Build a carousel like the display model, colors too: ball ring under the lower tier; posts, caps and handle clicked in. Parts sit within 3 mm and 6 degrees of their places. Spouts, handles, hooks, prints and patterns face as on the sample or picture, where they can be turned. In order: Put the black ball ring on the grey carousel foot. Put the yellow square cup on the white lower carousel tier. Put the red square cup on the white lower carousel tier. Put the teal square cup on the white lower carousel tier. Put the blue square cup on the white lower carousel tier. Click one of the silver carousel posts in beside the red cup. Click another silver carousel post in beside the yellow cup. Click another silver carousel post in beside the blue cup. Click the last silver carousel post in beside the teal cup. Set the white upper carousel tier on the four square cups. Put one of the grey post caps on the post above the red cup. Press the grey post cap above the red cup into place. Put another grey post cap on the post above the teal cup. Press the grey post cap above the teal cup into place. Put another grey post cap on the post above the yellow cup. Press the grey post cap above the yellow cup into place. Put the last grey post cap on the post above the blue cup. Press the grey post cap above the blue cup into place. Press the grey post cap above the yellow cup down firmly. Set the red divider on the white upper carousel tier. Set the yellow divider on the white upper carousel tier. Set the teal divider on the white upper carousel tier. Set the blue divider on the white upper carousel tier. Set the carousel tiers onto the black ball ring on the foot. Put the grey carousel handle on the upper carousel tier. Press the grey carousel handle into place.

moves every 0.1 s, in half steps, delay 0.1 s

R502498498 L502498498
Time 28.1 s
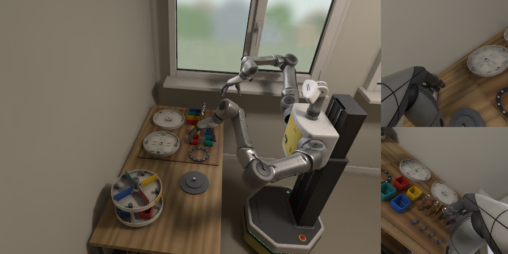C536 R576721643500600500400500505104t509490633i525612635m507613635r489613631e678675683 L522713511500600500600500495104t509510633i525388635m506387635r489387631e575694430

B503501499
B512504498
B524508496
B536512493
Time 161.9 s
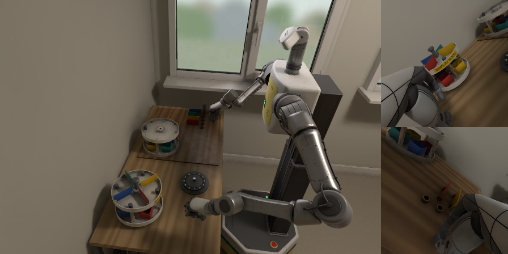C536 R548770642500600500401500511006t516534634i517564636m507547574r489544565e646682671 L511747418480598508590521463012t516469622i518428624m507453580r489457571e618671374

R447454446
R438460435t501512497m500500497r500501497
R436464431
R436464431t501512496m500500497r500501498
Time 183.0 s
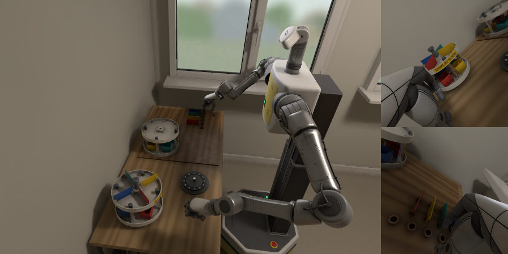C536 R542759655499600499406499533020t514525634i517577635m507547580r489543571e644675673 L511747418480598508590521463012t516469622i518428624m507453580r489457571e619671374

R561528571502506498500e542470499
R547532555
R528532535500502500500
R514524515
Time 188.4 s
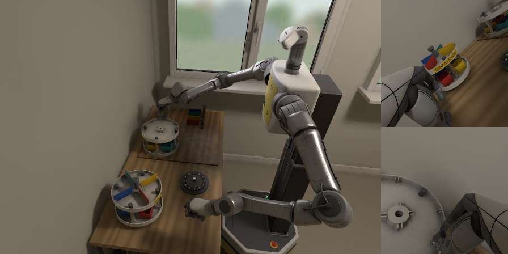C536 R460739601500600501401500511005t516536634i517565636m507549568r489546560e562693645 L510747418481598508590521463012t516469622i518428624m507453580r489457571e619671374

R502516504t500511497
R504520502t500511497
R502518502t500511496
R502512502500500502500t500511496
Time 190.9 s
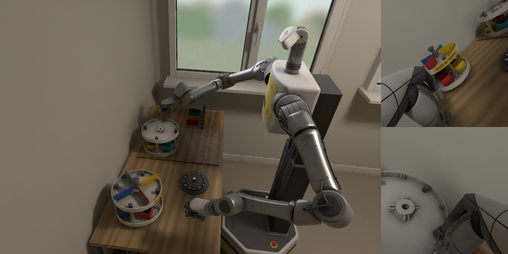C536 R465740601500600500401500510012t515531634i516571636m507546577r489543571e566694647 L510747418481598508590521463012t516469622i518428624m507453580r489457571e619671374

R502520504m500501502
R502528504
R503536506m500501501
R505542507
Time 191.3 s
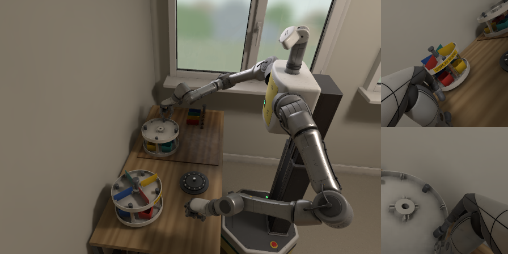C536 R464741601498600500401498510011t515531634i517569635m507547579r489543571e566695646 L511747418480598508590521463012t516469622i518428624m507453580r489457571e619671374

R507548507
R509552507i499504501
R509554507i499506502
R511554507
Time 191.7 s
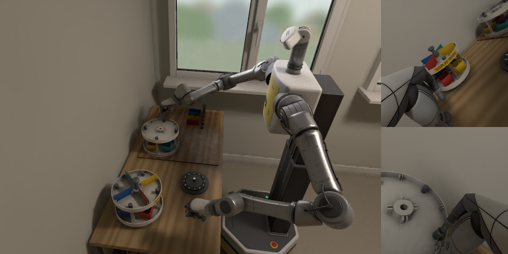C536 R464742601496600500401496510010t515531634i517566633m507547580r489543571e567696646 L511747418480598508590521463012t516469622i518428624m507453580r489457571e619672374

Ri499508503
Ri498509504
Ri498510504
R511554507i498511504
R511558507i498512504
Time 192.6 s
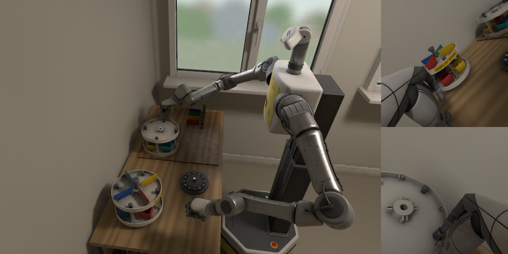C536 R464742601494600499401494510010t515531634i517567634m507547580r489543571e567696646 L512747418480598508590521463012t516469622i518428624m507453580r489457571e619672374

hold
R495506505500500500500i498516503
R493508505i498517503
hold
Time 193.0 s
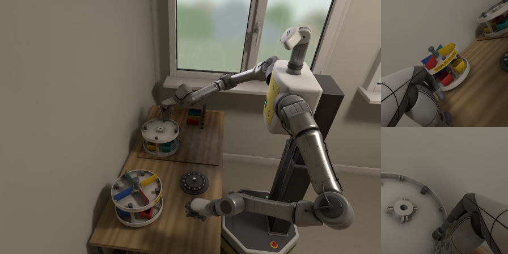C536 R463742602493600499401493510017t515531634i515580638m507547580r489543571e568697646 L510747418480598508590521463012t516469622i518428624m507453580r489457571e619672374

R502500498500500496500i501494498
Ri501490497
Ri501491498 L508498499
R500500502502500496500t500503500i500492499
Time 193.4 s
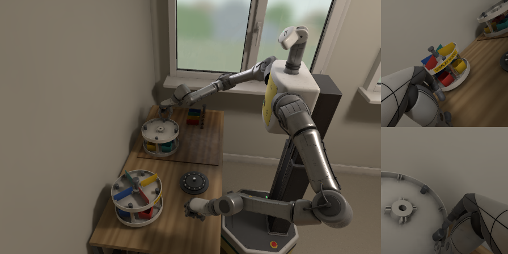C536 R463742601494600499401494510014t515530634i516573636m507547580r489543571e567696646 L511747418480598508590521463012t516469622i518428624m507453580r489457571e619671374

R488506501501502490500
R486508500501502490500t500503500i500500499
R494508499501500494500t501503500i500503500
R502506502t501503500i500503500
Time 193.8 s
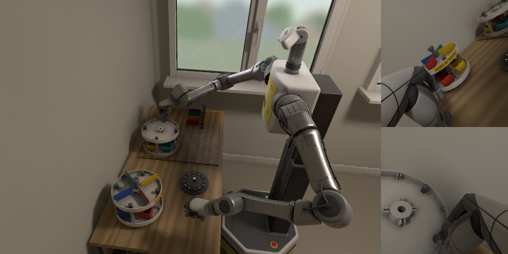C536 R461744601501600500401501511009t516534634i516571635m507547580r489543571e563695644 L510747418481598508590521463012t516469622i518428624m507453580r489457571e619671374

R504500502t501504500
Rt501504500
hold
Rt501503500
R502498502t500501500i500498500
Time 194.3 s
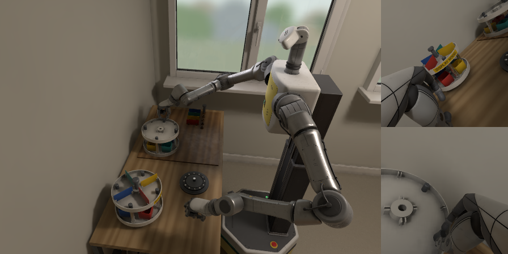C536 R461744601500600500401500510006t516538634i516571635m507547580r489543571e563695644 L510747418480598508590521463012t516469622i518428624m507453580r489457571e619671374

R502492502t500505498i500494499m500500498r500500499
R502490502t501510497i501490498m500500496r500500497
Rt501510496i502490497
Rt500505499i501495499m500500497r500500497
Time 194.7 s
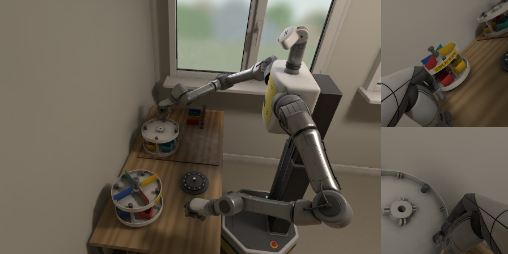C536 R461743601500600500401500510000t517543633i517566634m507547576r489543569e563695644 L510747418480598508590521463012t516469622i518428624m507453580r489457571e619671374

Rt499502499m500500497r500500497
Rt499501500m500500497r500500497
R500502502t499501500i500499500m500500499r500500499
R496502504500502500500m500500502r500500502
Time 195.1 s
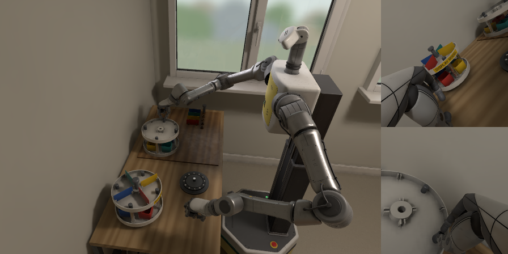C536 R461743601500600500401500510000t517543633i517565635m507547574r489543565e563694644 L511747418480598508590521463012t516469622i518428624m507453580r489457571e619671374

R495500507t500500499i500501500
Rt500500499i500502500
R498504504t500500499
R500510502i500502500
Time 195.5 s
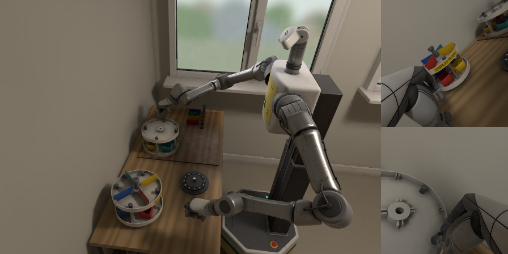C536 R460742602500600500401500511000t517540633i517566634m507547576r489543568e563694644 L511747418480598508590521463012t516469622i518428624m507453580r489457571e619671374

R502514502t500499500i500503500
R502518504t500499500i500502500
R502518504
Ri500499500
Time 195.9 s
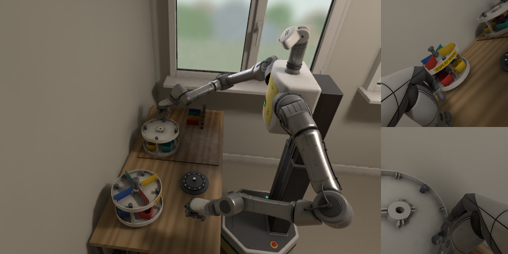C536 R460743602500600500401500511002t517540632i517569634m507547576r489543568e563695643 L511747418480598508590521463012t516469622i518428624m507453580r489457571e619671374

R500516504
Rt500498501
Ri500499500
Rt499492503i499501501m499500504r500500504
Ri499499501
Ri499498501
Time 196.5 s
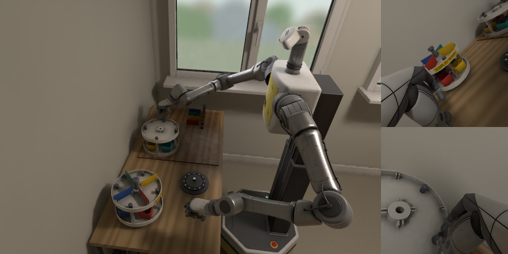C536 R460744602500600500401500511007t516535633i517569635m507547578r489543570e563695643 L511747418480598508590521463012t516469622i518428624m507453580r489457571e619672374

Rt500498500i500495500
R504496500i500494500
Ri501494500
Rt500502500i500498500
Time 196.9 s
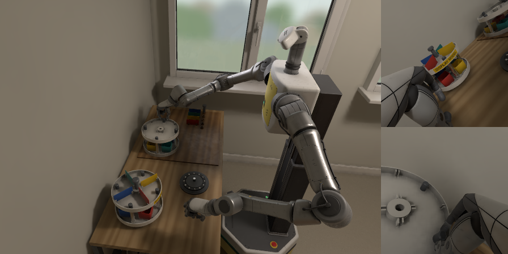C536 R460746602500600500401500511009t515531634i517565636m506547580r489543572e563696643 L510747418480598508590521463012t516469622i518428624m507453580r489457571e619671374

Rt501506499i501494498r500500499
Rt501511498i502489496m500500497r500500497
Rt501515496i502485494
Rt501514496m500500497r500500497
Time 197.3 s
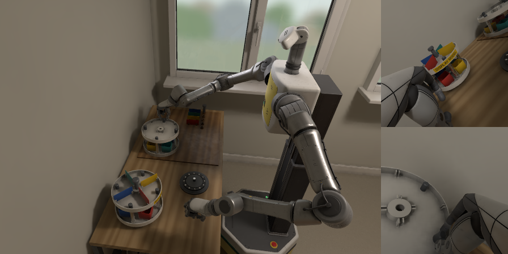C536 R460746602500600500401500511006t516534634i517564636m506548578r489544570e563696643 L510747418481598508590521463012t516469622i518428624m507453580r489457571e619671374

Rt501514496i503485495m500500497r500500497
Rt501514496m500500497r500500497
Rt501514496m500500497r500500497
Rt501514496m500500497r500501497
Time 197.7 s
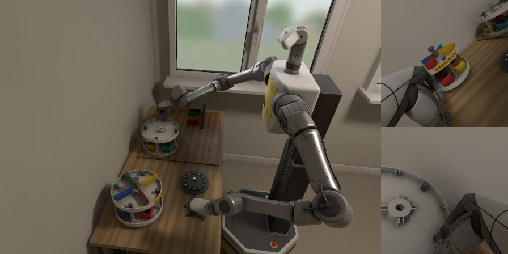C536 R460746602500600500401500511005t516534634i518564636m507548575r489544566e563696643 L510747418480598508590521463012t516469622i518428624m507453580r489457571e619671374

R502496500t501514496i502484494m500500497r500501497
R502492500t501514496m500500497r500501497
R502488500t501514496m500500497r500501497
Rt501514496m500500497
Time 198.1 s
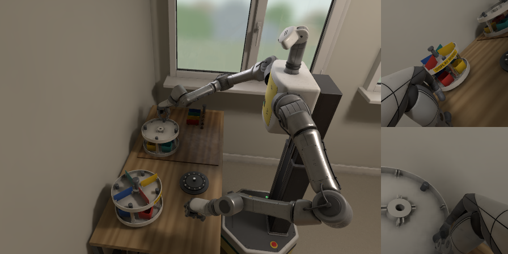C536 R460745602501600500401501511005t516534634i518564636m507548571r489545562e563695643 L510747418481598508590521463012t516469622i518428624m507453580r489457571e619671374

Rt501514496m500500497r500501499
Rt501514496m500501498r500501499
Rt501514496
R502496502
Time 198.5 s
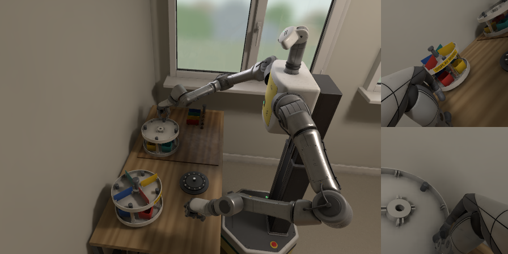C536 R460745602500600500401500511006t516534634i518564636m507549568r489546560e563695643 L510747418480598508590521463012t516469622i518428624m507453580r489457571e619671374

R502500502
R504502502
R504500502
hold
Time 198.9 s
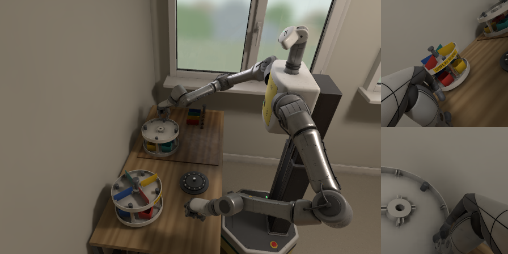C536 R460745602500600500401500511006t516534634i517564636m507549568r489546560e563696643 L510747418481598508590521463012t516469622i518428624m507453580r489457571e619671374

hold
Rt501508498i501491497
Rt500501500i500499500
Rt500499500i500501500
hold
Rt500499500i500500499
Rt500499500i500501500
R502498502t499496500i499504500
Rt499493500i499509500m500498504r500498505
Rt499495500i499507500m500499504r500497507
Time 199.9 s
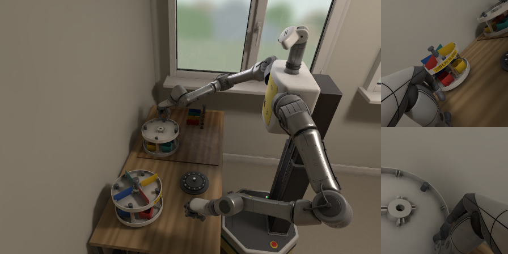C536 R460745602500600500401500511012t515530634i517568636m507549568r489546560e563696643 L510747418480598508590521463012t516469622i518428624m507453580r489457571e619671374

Rt500498500m500500506r500497507 L502498502
Rt500501500m500500504r500499506
Rm500498505r500500504
Rm500498505r500501503
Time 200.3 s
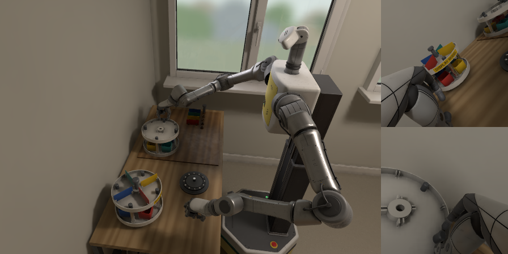C536 R460745602500600500401500511018t515527634i516574636m507548574r489543568e563696643 L510747418480598508590521463012t516469622i518428624m507453580r489457571e619671374

Rm500500505
R502494502m500500503
R502482502m500501502
R500470484
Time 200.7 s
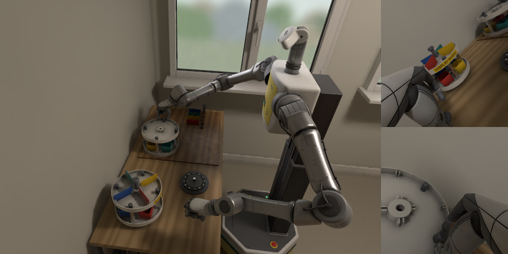C536 R460745602500600500401500511016t515528634i516574636m507546579r489544571e563695643 L510747418480598508590521463012t516469622i518428624m507453580r489457571e619671374

R496464450e472488481
R491468421
R489482405
R490494398
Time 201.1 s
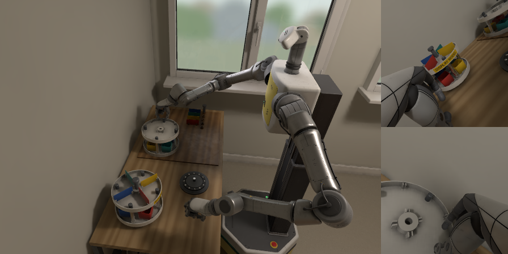C536 R458738590500600500401500511017t515528634i516574636m507547580r489544571e556694636 L511747418480598507590521463012t516469622i518428624m507453580r489457571e619671374

R490498398
R490500400
R490498400e461502428
R491508404e468502429
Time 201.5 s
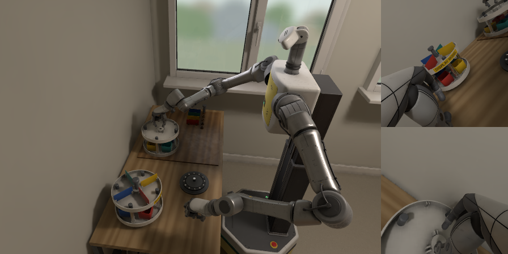C536 R456738568501600500401501511017t515528634i516574636m507547580r489544571e548697621 L510747418480598508590521463012t516469622i518428624m507453580r489457571e619672374

R491526419e478508430
R495538442498498502500e492514447
R501532474
R504518496
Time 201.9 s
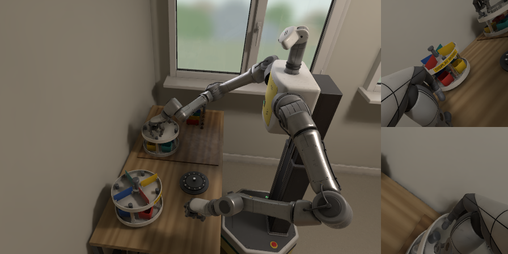C536 R453743553500600500401500511017t515528634i516574636m507547580r489544571e545698611 L510747418481598508590521463012t516469622i518428624m507453580r489457571e619671375

hold
hold
hold
Rt500502500i500496500
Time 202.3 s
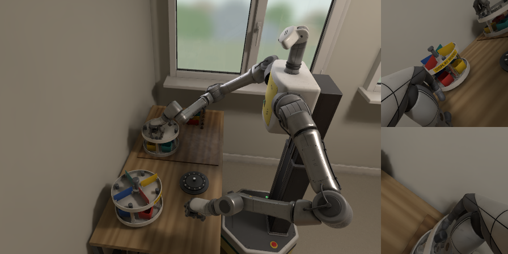C536 R454746552500600500401500510017t515528634i516574636m507547580r489544571e545699610 L511747418480598508590521463012t516469622i518428624m507453580r489457571e619671375

Rt501506500i500493500
Ri500492500
Rt501505500i501492499
Rt501505500i501492499
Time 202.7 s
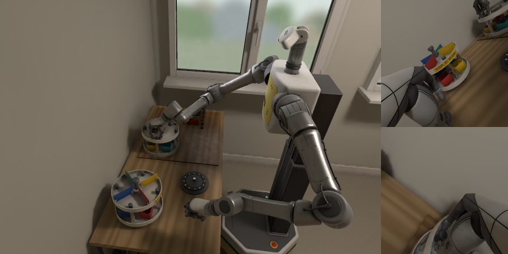C536 R454746552500600500401500510008t516533634i516567636m507547580r489544571e545699610 L510747418480598508590521463012t516469622i518428624m507453580r489457571e619671375

Rt500501500i500496500
Rt501505498i501493498m500500499
R502500502t501511496i502488496m500500497r500500497
Rt502515495i503485494m500500496
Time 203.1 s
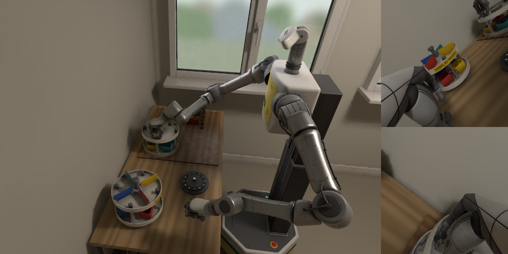C536 R454746552500600500401500510006t516534634i517564636m507547580r489544571e545699610 L510747418480598508590521463012t516469622i518428624m507453580r489457571e619671375

Rt501515496r500500497
Rt501515496i502485495m500500497r500500497
Rt501515496m500500497r500500497
Rt501514496m500500497r500500497
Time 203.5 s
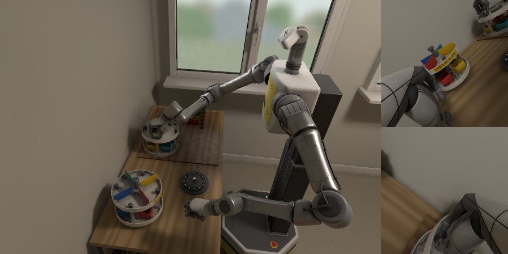C536 R454746552500600500401500510005t516535634i517564636m507547575r489544567e545699610 L510747418480598508590521463012t516469622i518428624m507453580r489457571e619671375

R502498502t501514496m500500497r500501497
R502494502t501514496m500500497r500501497
R502492502t501514496m500500497r500501497
R502492502t501514496m500500497r500501497
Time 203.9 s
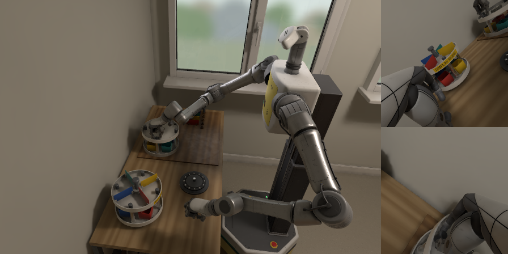C536 R454746552500600500401500510005t516535634i517564636m507547572r489545563e545699610 L510747418481598508590521463012t516469622i518428624m507453580r489457571e619671375

Rt501515496m500500497
R502492502t501515496m500501497r500501499
Rt501515496
Rt501512496i502488496
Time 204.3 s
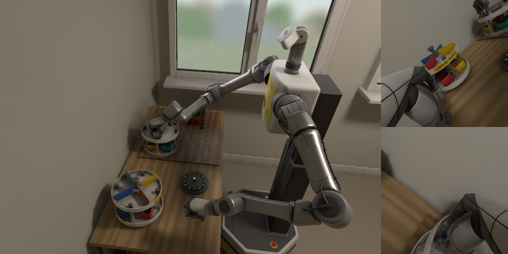C536 R454745552500600500401500510005t516534634i517564636m507548568r489546560e545699610 L510747418480598508590521463012t516469622i518428624m507453580r489457571e619671374

R502496502t501505499i501495499m500500501
Rt500499500i500501500m500499501
hold
Rt500499500
R502500502i500501500
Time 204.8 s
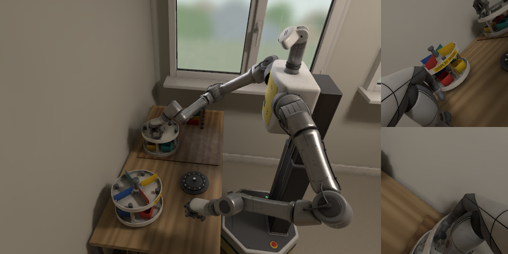C536 R454745552500600500401500510008t516533635i517566636m507548569r489546560e545699610 L511747418480598508590521463012t516469622i518428624m507453580r489457571e619671375

R502500502t500498500i500502500
Rt499494499i499508499m500500502r500499503
Rt499493499i499508499m500499505r500499506
Rt499496500r500499506
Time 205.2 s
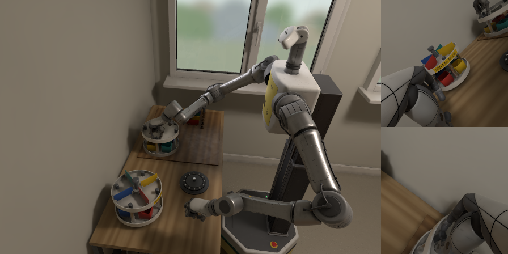C536 R453745552500600500401500510015t515528634i516572635m507547571r489545563e545699610 L510747418480598508590521463012t516469622i518428624m507453580r489457571e619671375

Rt500499500i500502500m499500508r500499506
R502490502t500499500i500502500r500499505
R502472502t499495500i500505500r500499504
R512462515t499492500i500508500m500500503
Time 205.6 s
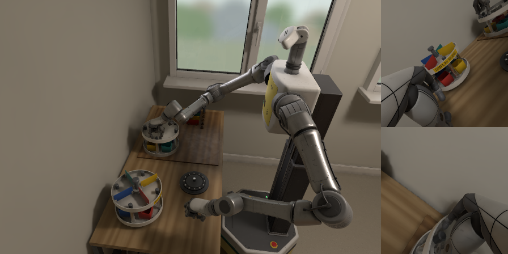C536 R453743552500600500401500510020t514525634i516576635m506547578r489544570e545698610 L510747418480598508590521463012t516469622i518428624m507453580r489457571e619671375

R529470541498502500500t498490500i500510500m500500502
R546484567t498489500i500511500
R556492584496502500500t498489500i500511500e546508583
R559498592496502500500t498489500i500511500
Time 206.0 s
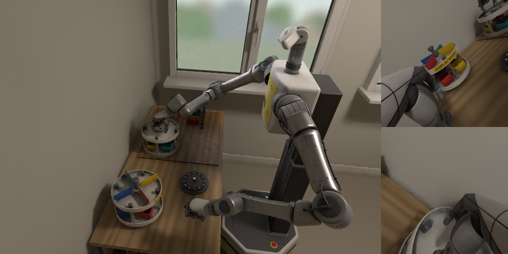C536 R460739561499600499401499512037t513514634i516588635m506547580r489544571e549699619 L510747418480598508590521463012t516469622i518428624m507453580r489457571e619671375

R561502594496502500500t498489500i500511500
R561502592t498489500i500511500
R561504590496502498500t498489499i500511500
R561506592t498489499i500511499e571490574
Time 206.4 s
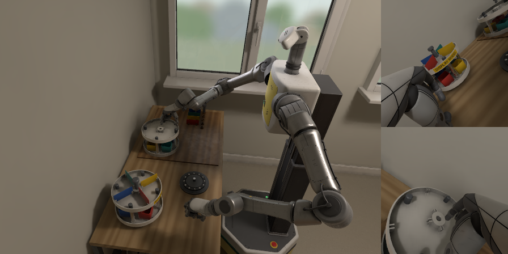C536 R474739583498600495401499513061t510499634i516604636m506547580r489544571e567701641 L511747418480598508590521463012t516469622i518428624m507453580r489457571e619671374

R561508592496502500500t499491499i500508499e575484574
R559508592496502500500
R559510590496502500500
R558520586498502500500
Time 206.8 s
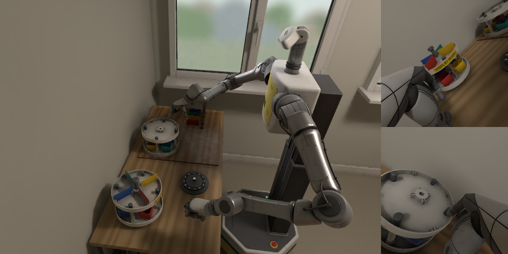C536 R487741602497600493401498515073t509490633i516611635m506547580r489544571e584698656 L511747418480598508590521463012t516469622i518428624m507453580r489457571e619671374

R554538582498502500500
R552550581496502500500
R551554579496502500500
R551554579498502500500e572484528
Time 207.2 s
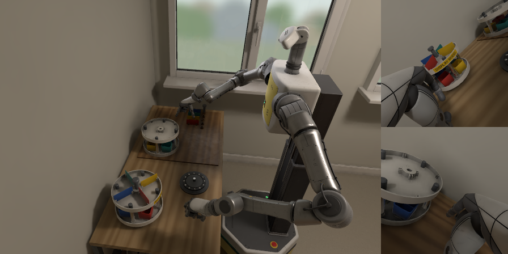C536 R498751619497600491401498516073t509490633i516611635m506547580r489544571e602695664 L511747418480598508590521463012t516469622i518428624m507453580r489457571e619671374

R553554578498502500500
R549550573498502500500
R541544560498502502500
R529536539498502502500
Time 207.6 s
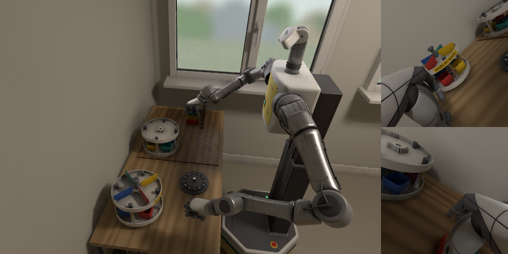C536 R508762634496599489401498517073t509490633i516611635m506547580r489544571e615693668 L511747418480598508590521463012t516469622i518428624m507453580r489457571e619671374

R514526518
R504516504
R500506500
hold
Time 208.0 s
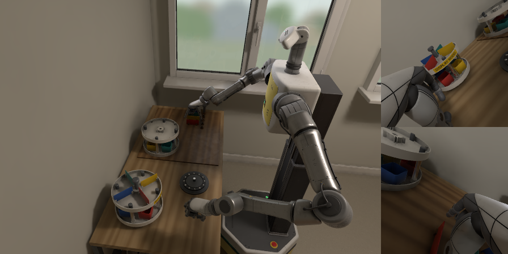C536 R510766636496599489402498518073t509490633i516611635m506547580r489544571e618694667 L510747418481598508590521463012t516469622i518428624m507453580r489457571e619671374

hold
hold
R500512498t501505501i500497501
R498524498498498498500t501507501i500495501
R500526500
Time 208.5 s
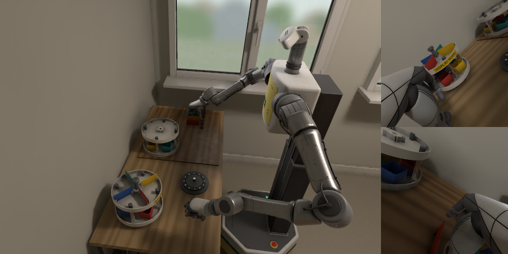C536 R509768636496599488402498517069t509492634i516609635m506547580r489544571e617695666 L511747418480598508590521463012t516469622i518428624m507453580r489457571e619672374

R500518502t501504500i500496500
R502512500t501504500i500497500
Rt500499500i500496500
Rt500507501i500494501m500500499
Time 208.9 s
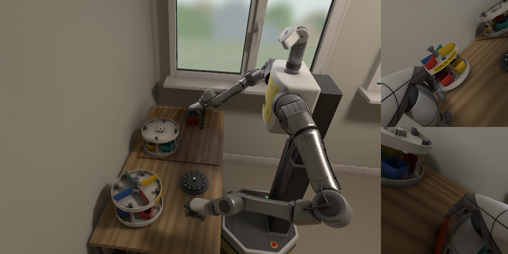C536 R509771636497599488401499517062t510497634i516605636m506547580r489544571e617697665 L511747418480598508590521463012t516469622i518428624m507453580r489457571e619671374

Rt500516502i500485502m500500497r500500497
Rt501525501i501479502m500500496
Rt501524501r500500497
Rt501524500i501479501m500500497r500500497
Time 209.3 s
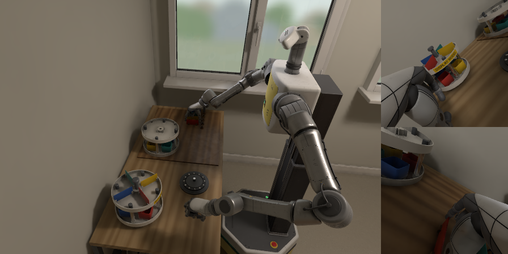C536 R509771636497599488401499517060t510499634i517602636m506547577r489544568e617697665 L511747418480598508590521463012t516469622i518428624m507453580r489457571e619672374

Rt500523500m500500497r500500497
R502496500t500522500m500500497r500500497
R502476500t500523501m500500497r500501497
R500456500t500523501m500500497r500501497
